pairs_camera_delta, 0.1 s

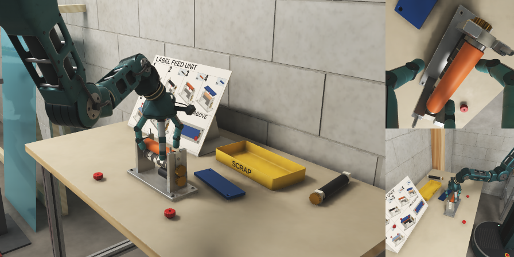R -90 53 1191, 0 94 34, -77 21 -60, 89, tips 0 -53 155, 46 26 153, -45 26 152. Base. Camera 552, 0 -94 -33

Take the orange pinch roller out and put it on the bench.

position x=+0 y=+0 z=+0 grip=-4 thumb thumb_x=+0 thumb_y=+5 thumb_z=+1 index index_x=+0 index_y=+0 index_z=+0 middle middle_x=+0 middle_y=+0 middle_z=+0 | base forward=+0 left=+0 turn_left=+0.0
